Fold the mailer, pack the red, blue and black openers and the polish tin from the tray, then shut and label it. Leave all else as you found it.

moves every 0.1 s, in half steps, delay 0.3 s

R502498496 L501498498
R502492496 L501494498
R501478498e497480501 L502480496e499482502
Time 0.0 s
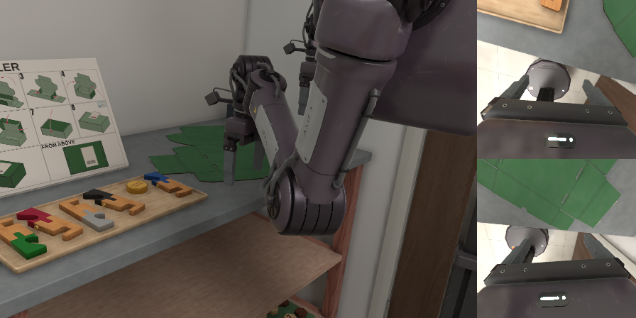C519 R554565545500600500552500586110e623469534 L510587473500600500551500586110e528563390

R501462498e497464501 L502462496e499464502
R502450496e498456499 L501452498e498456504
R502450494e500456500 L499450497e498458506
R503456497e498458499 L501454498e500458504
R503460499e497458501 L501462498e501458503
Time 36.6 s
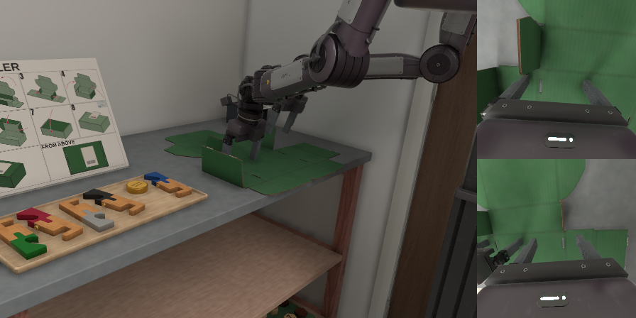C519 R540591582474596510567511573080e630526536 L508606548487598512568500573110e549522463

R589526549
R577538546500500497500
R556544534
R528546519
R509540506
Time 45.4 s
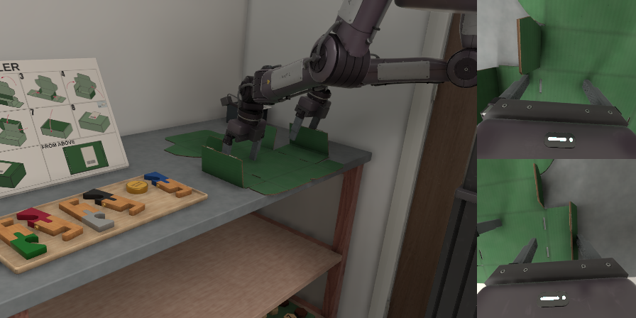C519 R554595579477596513568507573080e645526531 L508606548487598512568500573110e549522463

R497524495
R509486509
R522452524
R537436542
R546432551500500500530
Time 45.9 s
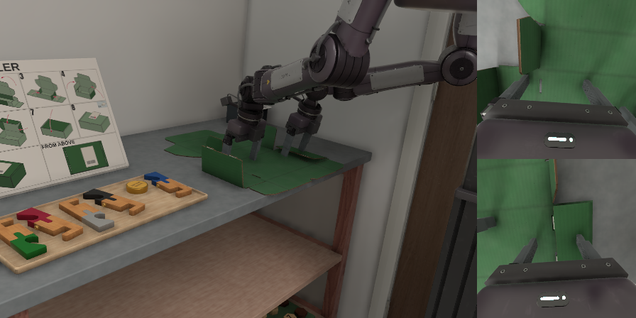C519 R550604575481597518568500573079e642526537 L508606548487598512568500573110e549522463

R545430539498506501500
R539436517496516501500
R535456487493532500500
R533476464490548503500
R537490452485558503500
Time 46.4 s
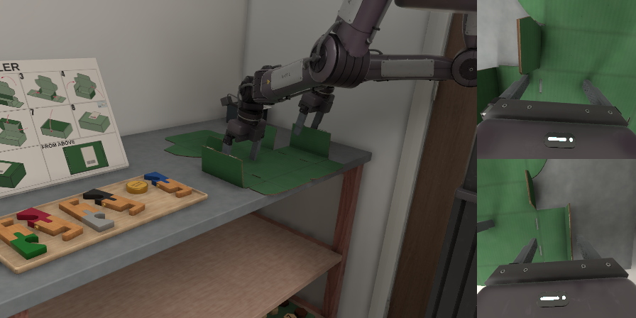C519 R560588584480597517569501572080e649525532 L508606548487598512568500573110e549522463

R538496446485560503500
R535500446486560505500
R529504447486562505500
R512518452488562504500
R497530455489560505500
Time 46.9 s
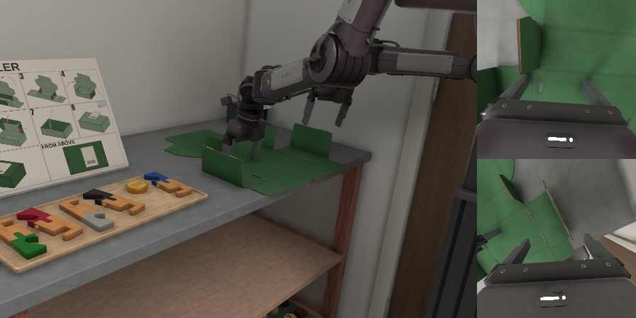C519 R570581575485598514593509535110e657524523 L508606548487598512568500573110e549522463

R486540456490562507500
R479546456492562506500e481506494
R477546460492560506500e474506487
R479542461492556506500e467504472
R485532469493544505500e472500471
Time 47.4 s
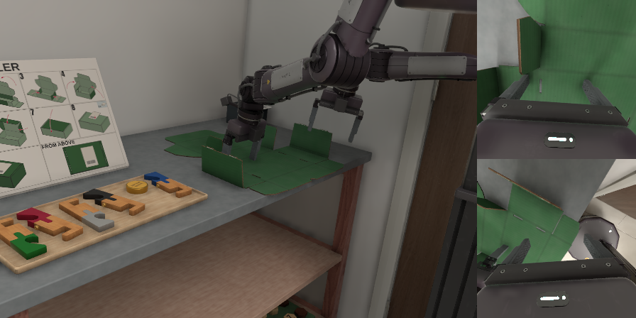C519 R573587562487598511596516475110e660522518 L508606548487598512568500573110e549522463

R489520481497528502500e480500480
R494510492498514501500e489500488
hold
hold
hold
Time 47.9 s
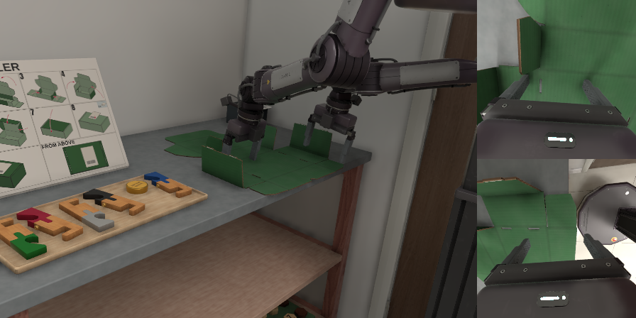C519 R568596553488599511574516435110e653523513 L508606548487598512568500573110e549523463

hold
hold
hold
R501502502
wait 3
R497512502
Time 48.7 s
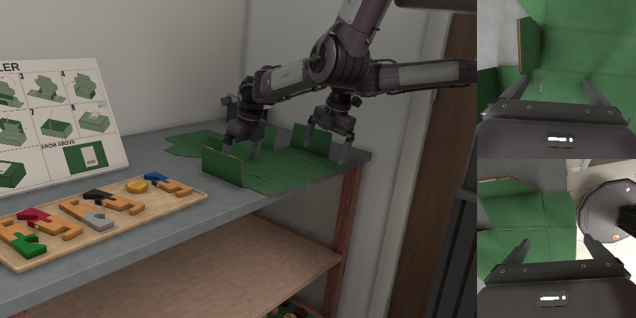C519 R568597552488599511573516433110e652523512 L508606548487598512568500573110e549523463

R495528503
R494538502
R494540502
R497532502
R498522504
R490510507
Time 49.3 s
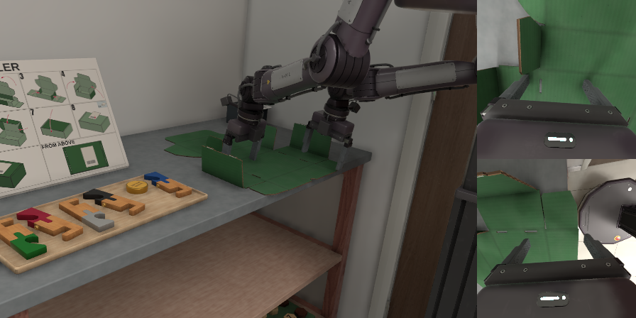C519 R568602553488599511573516433110e650523510 L508606548487598512568500573110e549523463

R487500512
R488486511
R493474507
R490462510
R485456510
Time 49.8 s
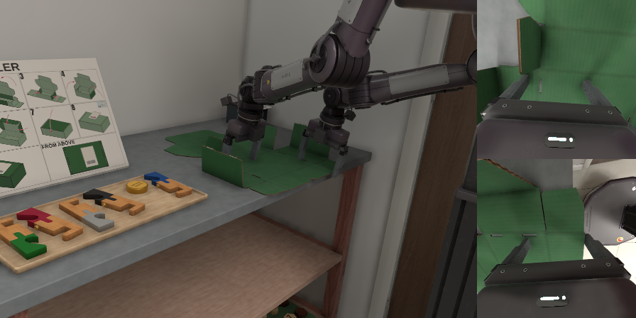C519 R566607554488599511573516433110e646524510 L508606548487598512568500573110e549523463

R480454514
R477456519
R472460523 L504522492
R469464525
R462470529
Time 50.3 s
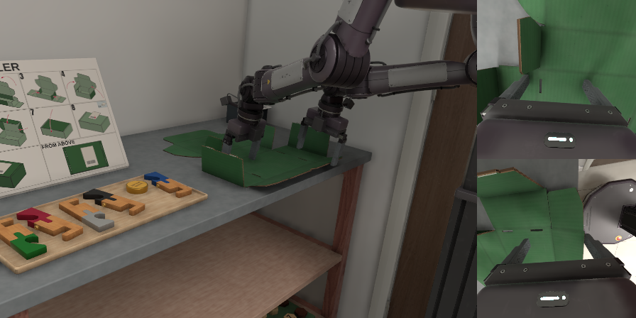C519 R563597557489599511573516433110e646525516 L508606548486598513567500574110e549523463

R457478536
R453490541
R451500545
R451512545
R454526542
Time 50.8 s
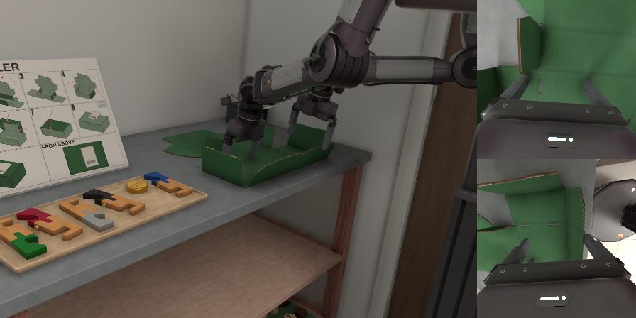C519 R556590563489599510573515433110e640526522 L508606548486598513567500574110e549522463

R460540536
R469546529e463494514
R481542518e483498517
R484542516e489498508
R488538514
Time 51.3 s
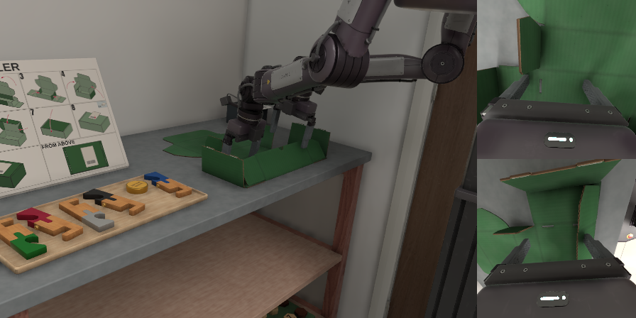C519 R543596575489599510573515433110e623525527 L508606548486598512567500574110e549522464

R491528509
R504504499
R520478486
R542458465
R561446447506500505460
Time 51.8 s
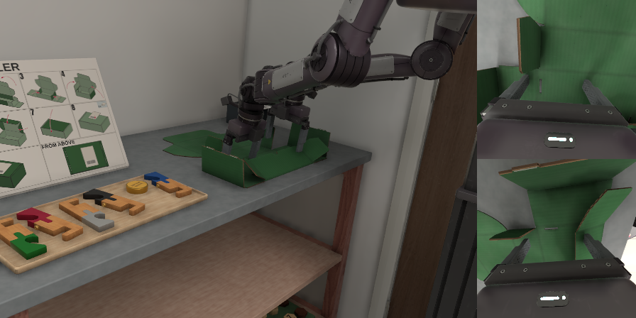C519 R542598576492599507573510433110e621524530 L508606548485598513567500574110e549522464

R569448446505496504460
R570454453504488502460
R566468468504474499500
R564482479504462495500
R561492486505456494460
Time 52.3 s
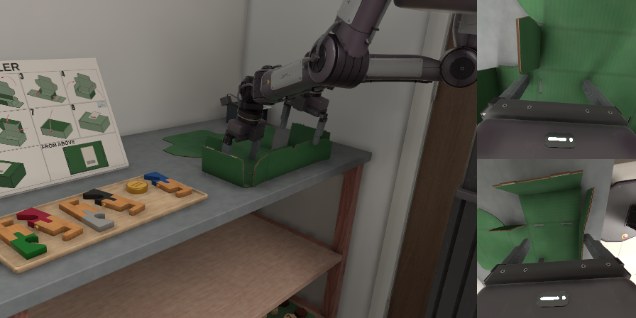C519 R555586566487598512574517435110e645526525 L508606548486598513567500574110e549522463

R558498488505454494460
R557502487505454494460
R557506487505456494460
R554510483505458494460
R550512484505462497472
